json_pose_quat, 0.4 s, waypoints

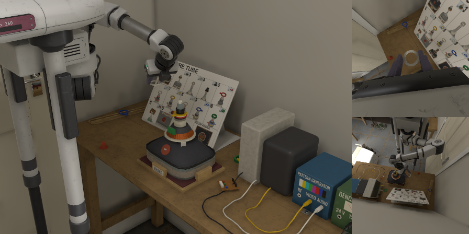R 603 75 1053, 21 64 -74, 95 -32 -1, 41. Base. Camera -332 -1087 1635, 60 67 -44, 75 -67 0
{"arm": {"position": [0.603, 0.075, 1.053], "rotation": [0.214, -0.758, -0.544, -0.290], "gripper": 0.041}, "base": [0.000, 0.000, 0.000]}

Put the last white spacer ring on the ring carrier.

{"arm": {"position": [0.580, -0.090, 1.057], "rotation": [0.146, -0.865, -0.352, -0.326], "gripper": 0.038}}
